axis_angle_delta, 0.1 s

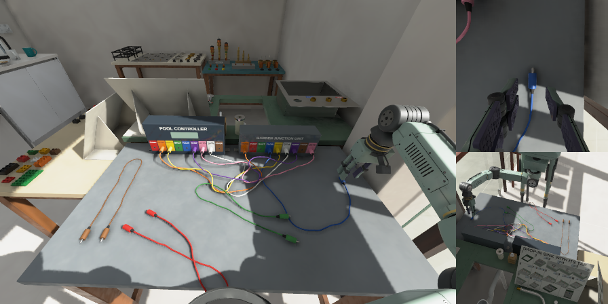R 688 -426 62, 19 -1 -98, -6 -100 0, 39. Base. Camera 241 2 515, 77 2 -63, 2 -100 0

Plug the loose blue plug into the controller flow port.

position: 0.0 -0.1 -1.7; rotation: 0.00 0.00 -1.00 0.5; gripper: 2.7
base: 0.0 0.0 0.0
